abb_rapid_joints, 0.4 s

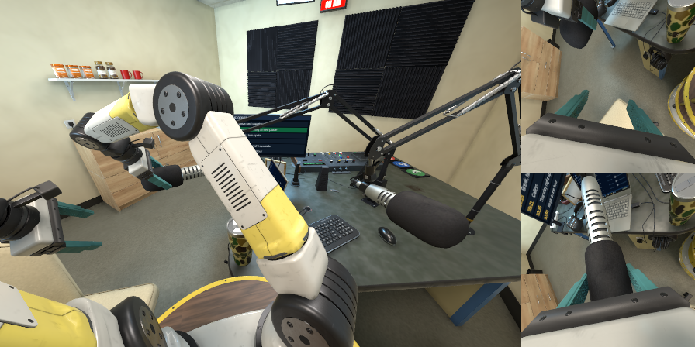R joints -43 43 9 73 -49 77 -35, 616 190 331, 45 -36 -82, -89 -25 -38, 77. L joints 28 -18 -18 141 41 36 29, 392 331 316, 62 -15 -77, -76 -35 -55, 84. Camera -48 -21 661, 86 -22 -46, -25 -97 0
T_ROB_R: MoveAbsJ [-43.1,42.7,9.1,73.1,-48.8,77.1,-35.2], vmax, fine, tool0;
T_ROB_R: g_MoveTo 76.5;
T_ROB_L: MoveAbsJ [27.8,-18.1,-18.4,141.0,40.5,36.1,28.7], vmax, fine, tool0;
T_ROB_L: g_MoveTo 83.9;

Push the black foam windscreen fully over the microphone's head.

T_ROB_R: MoveAbsJ [-42.4,41.9,8.9,74.4,-48.9,76.5,-35.2], vmax, fine, tool0;
T_ROB_R: g_MoveTo 75.0;
T_ROB_L: MoveAbsJ [27.8,-18.2,-18.3,141.1,40.5,36.0,28.8], vmax, fine, tool0;
